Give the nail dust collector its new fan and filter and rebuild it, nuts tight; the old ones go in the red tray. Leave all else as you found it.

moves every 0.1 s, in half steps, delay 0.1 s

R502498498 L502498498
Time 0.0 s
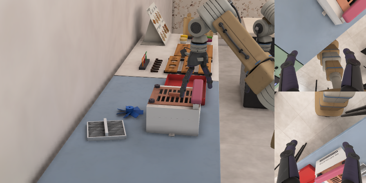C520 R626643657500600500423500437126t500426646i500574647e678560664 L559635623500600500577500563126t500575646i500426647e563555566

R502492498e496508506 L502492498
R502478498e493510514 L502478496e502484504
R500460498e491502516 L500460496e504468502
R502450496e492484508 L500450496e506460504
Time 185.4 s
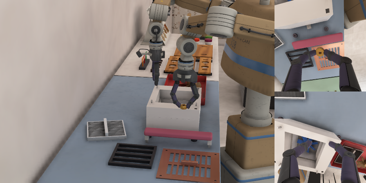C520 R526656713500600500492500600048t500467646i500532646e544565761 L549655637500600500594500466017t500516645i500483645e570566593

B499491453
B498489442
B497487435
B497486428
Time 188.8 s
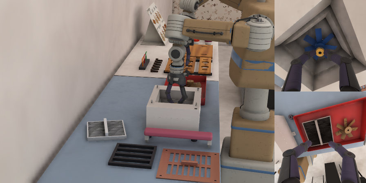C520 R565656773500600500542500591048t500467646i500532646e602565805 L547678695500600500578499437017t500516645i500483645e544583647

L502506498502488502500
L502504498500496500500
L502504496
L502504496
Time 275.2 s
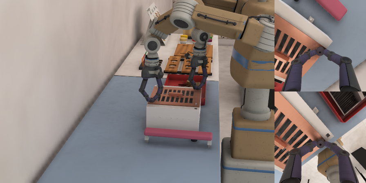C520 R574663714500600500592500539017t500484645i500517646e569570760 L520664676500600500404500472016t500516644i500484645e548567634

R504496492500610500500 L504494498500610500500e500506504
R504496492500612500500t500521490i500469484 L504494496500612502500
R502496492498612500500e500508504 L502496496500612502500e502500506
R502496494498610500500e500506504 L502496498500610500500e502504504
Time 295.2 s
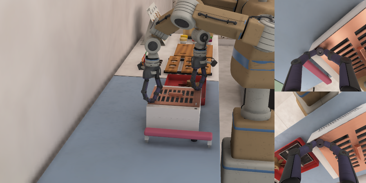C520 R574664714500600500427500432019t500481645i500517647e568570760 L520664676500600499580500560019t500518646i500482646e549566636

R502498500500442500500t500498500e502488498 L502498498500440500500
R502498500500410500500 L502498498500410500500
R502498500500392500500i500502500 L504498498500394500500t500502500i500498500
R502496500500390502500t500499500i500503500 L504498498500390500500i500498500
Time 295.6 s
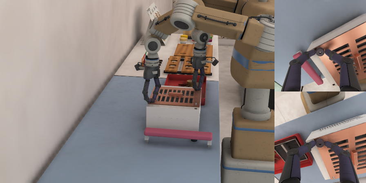C520 R574664714500600500467500406025t500479645i500520646e569568759 L519664676500600500542500591026t500521645i500479646e548570634

R502496500500388502500t500498500 L504498498500388500500t500502500
R504498498500388500500t500498501e502486494 L504498498500388500500
R504498498500390500500t500498501 L502498498500392500500t500501501i500499501
R502498500500390500500 L502496498500390500500e498514502
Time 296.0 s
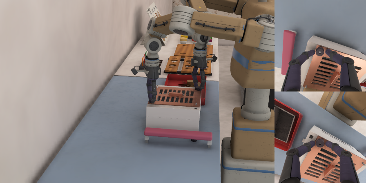C520 R574664714500600500548500412029t500477646i500523646e569565758 L520664676500600500460500592029t500523645i500477646e547575633

R502498500500390500500 L504496498500388500500e502504508
R502498500500388500500 L504498500500388500500e502500506
R502498498500390500500 L504500500500392500500e506500508
R504498500500388500500 L504498498500388500500
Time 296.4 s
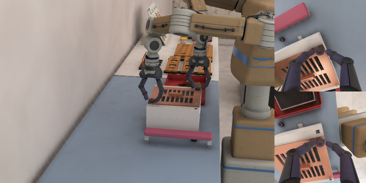C520 R574665714501600500597499477030t500476646i500523646e570563757 L520665676500600500405500532030t500524646i500477647e547575633

R502496500500388502500 L502494498500388500500e502500504
R502498500500388502500 L502498498500390500500e502498506
R502496500500388500500 L504498500500388500500e504498508
R502496498500388500500 L504496500500388500500
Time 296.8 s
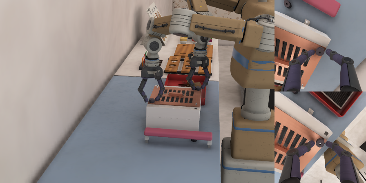C520 R574664714500600500582500557030t500476646i500523646e570560755 L520664676500600500412500452030t500524646i500477647e547575633

R502498500500388500500e504486492 L502496498500386500500e502504504
R502498500500390500500 L502498498500390500500e502498506
R502498500500390500500 L504496498500390500500e500500504
R502496498500390500500 L504496498500390500500e498506502
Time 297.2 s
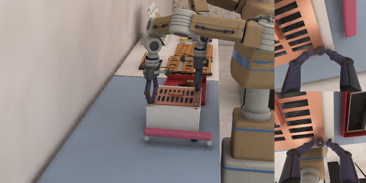C520 R574664714500600500512500599030t500476646i500523646e571557753 L520664676500600500478500402030t500524646i500477647e547575633

R502498498500390500500 L502498498500390500500e500502504
R502498500500390500500 L502498498500390500500e500502504
R502496500500390500500 L504496500500390500500e500500504
R502498500500388500500 L504498500500388500500e500502504
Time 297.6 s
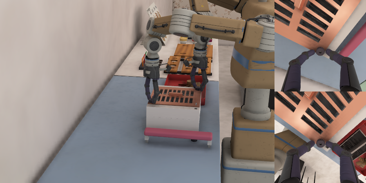C520 R574664714500600500434500575030t500476646i500523646e572554751 L520664676500600500558500419030t500524646i500477647e547575633

R502498500498390500500t500505500i500496500 L502498500500390500500t500494500i500506500
R502498500500388500500 L502498498500388502500
R502498500500414500500t500505500i500496500 L504498498500414500500t500494500i500506500
R502498498500456500500t500504500i500495500 L502498498500456500500t500496498i500505498
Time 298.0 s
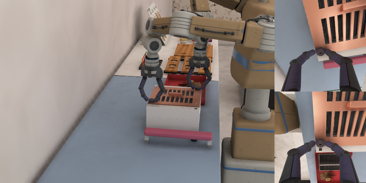C520 R574664714500600500400500505023t500480646i500520646e573553750 L520664676500600500599500486022t500519647i500481647e546578633

Rt500507498i500490497 Lt500488495i500517493
R502496500t500522490i500469485 Lt500481491i500527487
Rt500534480i500455469 Lt500477489i500530484
R502498500500526500500t500531482i500458472 L504496500502524500500t500470484i500539475
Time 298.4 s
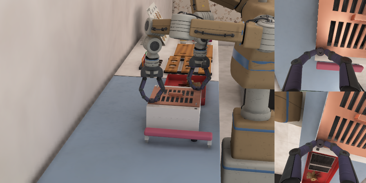C520 R574664714500600500400500494017t500483646i500517646e573553750 L520664676500600500600500496018t500518646i500484646e546579633

R502496500500568500500t500530483i500459474 L504494500502568500500t500470483i500540474
R502496500500596500500t500529484i500460475e498506508 L502494500500596502500t500468482i500542472e504478506
R502496500500606500500 L502496500500606502500t500469483i500542473
R502496500500606500500 L502494500500606500500t500468482i500542472
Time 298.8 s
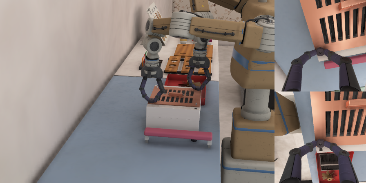C520 R574664714500600500411500545016t500484645i500517646e572554751 L520664676500600500585500447016t500517645i500484645e547575633

R502496500500608500500 L502494500500608500500
R504496500500606500500 L502494500500606500500e507476512
R504496500500608500500 L502494500500606500500
R504496500500606500500e498508506 L502494500500606500500
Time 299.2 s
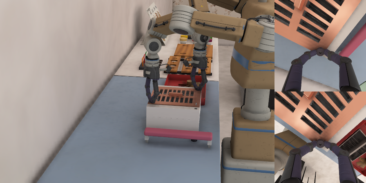C520 R574664714500600500471500596016t500484645i500517646e571557754 L520664676500600500520500402016t500517645i500484645e548570634

R504496500500606500500 L502494500500608500500
R504496498500608500500 L502494500500608500500t500469483i500542473e504494506
R504496498500608500500 L502494500500606502500e500502500
R504496498500608500500 L502494500500608500500e500504502
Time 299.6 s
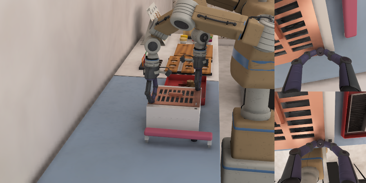C520 R574664714500600500549500587016t500484645i500517646e571559755 L520664676500600500443500418016t500517645i500484646e548568635

R504496498500606500500 L502494500500608500500
R504496498500606500500 L502494500500606500500e500504502
R504496498500608500500 L502494500500608500500t500471484i500541474
R504496498500606500500 L502494500502606500500e500504502
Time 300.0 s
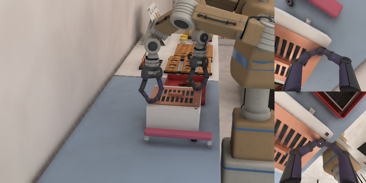C520 R574664714500600500597500524016t500484645i500517646e570562757 L520664676500600500401500485016t500516645i500484646e549568635

R504496498500606500500 L504494500502604502500e500502502
R504496496500608500500 L502494500500608502500e500504502
R504496496500606500500 L502494500500608500500t500472485i500540475
R502496498500606500500e500508506 L502494500500606500500e500502504
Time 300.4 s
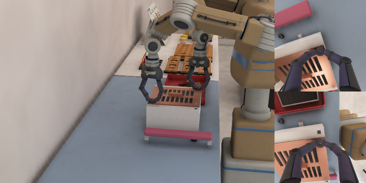C520 R574664714500600500579500439016t500484645i500516646e569565758 L520664676500600500427500569016t500516645i500483646e549567635

R502496496500606500500 L502494500500604500500e500508504
R502496496500584500500 L502494500500584500500
R502496498500542500500 L502494500502542500500e500504502
hold
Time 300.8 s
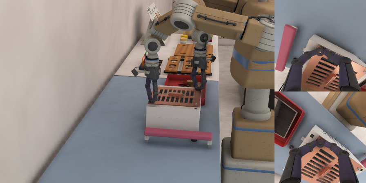C520 R574664714500600500535500406017t500484645i500517646e569566758 L520664676500600499475501597016t500516645i500483646e548568635

L502496498500502502500
hold
hold
Rt500516493i500477490 Lt500485494i500522490
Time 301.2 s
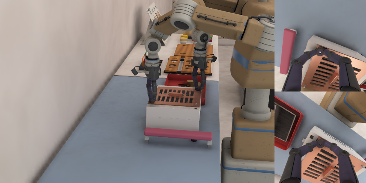C520 R574664714500600500533500406017t500483645i500517646e569566758 L520664676500600499476500597016t500516645i500483646e548568635

Rt500499500i500499500 Lt500501500i500501500
Rt500498500i500502500 Lt500502500i500498500
Rt500496500i500504500 Lt500504500i500497500
Rt500495500i500506500 Lt500506500i500495500
Rt500494500i500506500 Lt500506500i500494500
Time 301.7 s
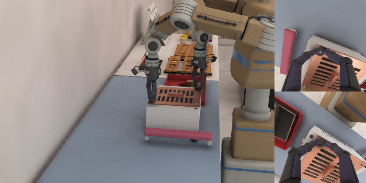C520 R574664714500600500533500406027t500478646i500522646e569566758 L519664676500600500476500597027t500522645i500479646e548568635

Rt500496500i500504500
Li500498500
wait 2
R502492498 L504492500
R502486498 L504486500
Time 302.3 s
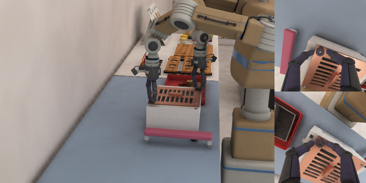C520 R574664714500600500533500406033t500475646i500524646e569566758 L520664676500600500476500597033t500525645i500475646e548568635

R504478500 L504478498
R498472504500498500500 L508470494500496500500
R473468519500484500500 L533468478500480498500
R444470539500466500500 L560470459500462498500
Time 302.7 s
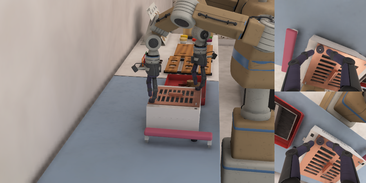C520 R573660715500600500535500407033t500475646i500524646e571562761 L521659675500600500473500596033t500525645i500475646e548564631

R425480552500450500500 L579480446500446500500
R419492558500440500500e514488539 L587492440500434500500
R415498562500434502500e511490527 L593498434500428498500
R413498562500432502500 L593500434500426498500
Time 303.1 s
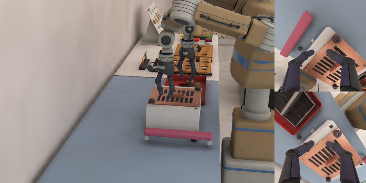C520 R556657726501600500568499427033t500475646i500524646e574559770 L538656663499600500436499576033t500525645i500475646e546562613

R417500560500432502500 L591502438498428498500
R417508560500434502500 L591508438498428498500
R432528549502444502500 L577528448500440498500
R444550539502454502500e481558489 L562552457500452498500
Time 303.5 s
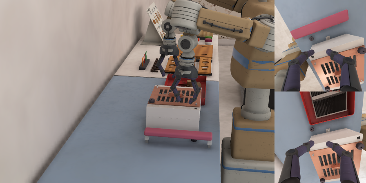C520 R537658739501600499594499467033t500475646i500524646e573561770 L557658650499600501406499534033t500525645i500475646e545566604

R471562521500474502500e482568495 L535562476498472498500
R494566508e486560495 L514564493e492548508
R504564500 L506564500
R504562498 L504562502500500500500
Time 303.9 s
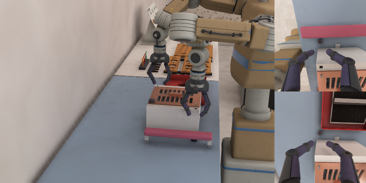C520 R532672743501600500598499483033t500475646i500524646e570573769 L563672646500600500401500517033t500525645i500476646e543577605

R504562498e494558492 L502560500
R504556498e498556494 L500554498
R504542498 L502542498
R502526498 L502526500
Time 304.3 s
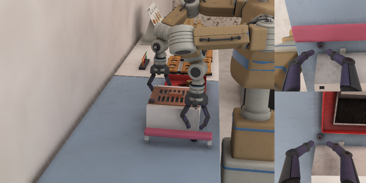C520 R532685743501600500598499483033t500475646i500524646e569584768 L563685646500600500401500517033t500525645i500476646e543587606

R502512500 L502512500
hold
hold
hold
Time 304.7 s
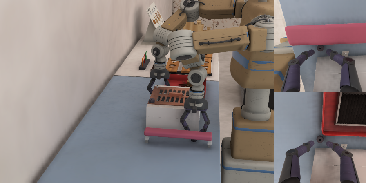C520 R532688743500600500598500483033t500475646i500524646e569585768 L563688646500600500401500517033t500525645i500476646e543589606

hold
R502502500 L502504500
R502510500 L502512500
R502518500 L502518500
R502522500 L502522500
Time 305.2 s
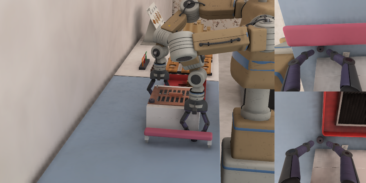C520 R532691743500600500598500483033t500475646i500524646e569587767 L563691646500600500401500517033t500525645i500476646e544591606

R504520500 L502520500
R504512500 L502514500
R502506500
R502502500t500505500i500496500 L502502500t500495500i500505500
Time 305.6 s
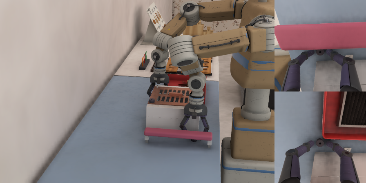C520 R532694743500600500598500483033t500475646i500524646e569590766 L563694646500600500401500517033t500525645i500476646e544594606

R504500500t500509500 L502500500t500491500
R504500500t500504500 L502500498t500496500
Rt500504500i500496500 Lt500496500i500505500
Rt500503500i500496500 L502498500t500498500i500505500
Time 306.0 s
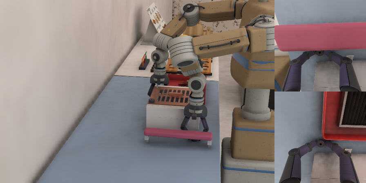C520 R532695743500600500598500483023t500481646i500520646e569590766 L563695646500600500401500517022t500519646i500480646e544594606

Lt500493498i500511496
Rt500507498i500490497 Lt500476489i500534482
R502496500t500522489i500467483 Lt500464478i500548464
R502488500t500533479i500453467 L502488500t500467480i500544469
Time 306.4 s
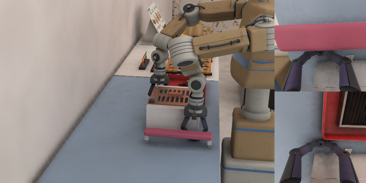C520 R532695743500600500598500483018t500484646i500518646e569590766 L563695646500600500401500517016t500516645i500483646e544594606

R502476500t500531481i500456470 L502476500t500469482i500544471
R504462500t500530483i500457472 L502462500t500471484i500543473
R504452500t500528484i500457473 L504452500
R502440500t500529484i500456472 L502440500i500542473
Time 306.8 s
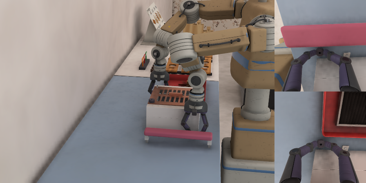C520 R532688743500600500598500483016t500485644i500518646e569585768 L563688646500600500401500517016t500516645i500483646e543589606

R502432500 L502432500e496442496
R502428500 L502428500
R504426500 L502426500
R502426500 L502426500
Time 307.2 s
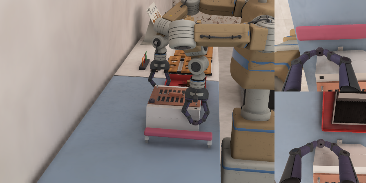C520 R532673743500600500598500483016t500485644i500518646e570575771 L563673646499600500401499517016t500516645i500483646e544576605

R502432498500494500500 L504432500500494498500t500472485i500542474
R502442494502460500500 L504442504500464498500
R500450490502424498500t500528485i500457473 L502450510500430500500
R499462482500404498500e499458470 L505464520498410500500e505470518
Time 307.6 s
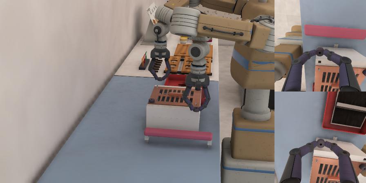C520 R531660742500600500599500512016t500485645i500518646e572566770 L563660647500600501400500490016t500516645i500483646e545566603

R497474476500398500500e500464466 L507476526498404500500e501478528
R497484470500394500500e496482466 L508484532500400500500e501490530
R498492466500392500500e494496466 L508490536500398500500
R496496464500392500500e492506468 L508496536500400500500
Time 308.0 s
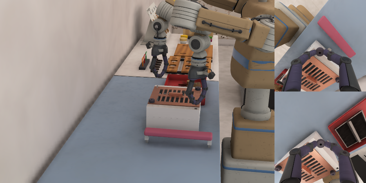C520 R530657736500600500561500579016t500485645i500518645e571560763 L564656654500600500433500426016t500516645i500483646e546563611

R496498464498394500500 L508500536502402500500e500496532
R496502464498394500500e494506464 L508502536502400500500e504490536
R496504466500394502500e492512466 L508504534500400500500e504498536
R497506470500400502500e492514466 L508506532500408500500
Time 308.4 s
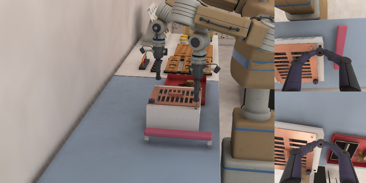C520 R529658728500600500487500599016t500485645i500518645e570561756 L565657661500600500501500400016t500516645i500483646e546562619

R497508472500412500500 L507508528502420500500
R497510476500438500500 L505510522502446500500
R499508480500464500500 L505508518500470500500
R501504488498484502500 L506504510500488500500
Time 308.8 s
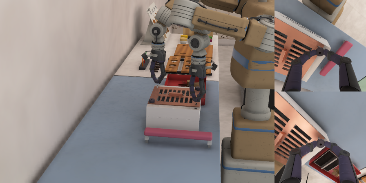C520 R528660722500600500441500581016t500485645i500518645e569562750 L566660667500600500543500410016t500516645i500483646e546565625

hold
hold
hold
hold
R504498500500492500500 L502498500500492500500
